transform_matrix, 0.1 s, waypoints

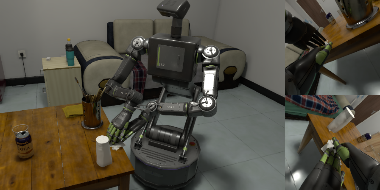R 497 -114 579, -1 -8 -100, 97 -25 1, 0, tips 55 103 75, 22 110 122, 4 126 123, -13 111 120, -32 97 105. L 447 -102 533, 24 -15 -96, -83 48 -28, 25, tips 55 -104 74, 25 -138 103, 4 -150 106, -17 -140 103, -40 -123 85. Camera 1427 360 1323, -84 -33 -43, -39 92 5
right matrix: 0.246 0.969 -0.009 0.497 0.965 -0.246 -0.085 -0.114 -0.084 0.012 -0.996 0.579; gripper: 0.000; thumb: 0.055 0.103 0.075; index: 0.022 0.110 0.122; middle: 0.004 0.126 0.123; ring: -0.013 0.111 0.120; little: -0.032 0.097 0.105
left matrix: -0.497 -0.834 0.239 0.447 -0.868 0.475 -0.146 -0.102 0.008 -0.280 -0.960 0.533; gripper: 0.025; thumb: 0.055 -0.104 0.074; index: 0.025 -0.138 0.103; middle: 0.004 -0.150 0.106; ring: -0.017 -0.140 0.103; little: -0.040 -0.123 0.085

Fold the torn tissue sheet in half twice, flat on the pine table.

right matrix: 0.239 0.971 -0.003 0.496 0.967 -0.239 -0.092 -0.114 -0.090 0.019 -0.996 0.580; gripper: 0.001; thumb: 0.056 0.104 0.075; middle: 0.004 0.126 0.124
left matrix: -0.502 -0.834 0.230 0.446 -0.865 0.482 -0.141 -0.101 0.007 -0.270 -0.963 0.529; gripper: 0.023; middle: 0.004 -0.145 0.110; ring: -0.016 -0.138 0.105
